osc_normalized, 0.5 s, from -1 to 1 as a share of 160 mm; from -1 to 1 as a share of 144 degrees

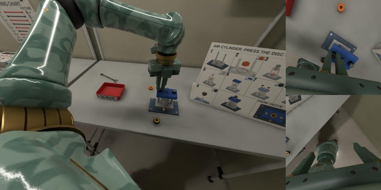R 464 -227 263, 0 0 -100, 0 -100 0, 110. L 478 216 129, 0 1 -100, 77 -64 -1, 12. Base. Head 42 44. Camera 180 55 398, 54 48 -69, 67 -75 0

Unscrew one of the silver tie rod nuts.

[0.000, 0.000, 0.000, 0.000, 0.000, 0.000, -1.00, 0.000, 0.000, 0.000, 0.000, 0.000, -0.031, 0.51, 0.000, 0.000, 0.000, 0.000, 0.000]
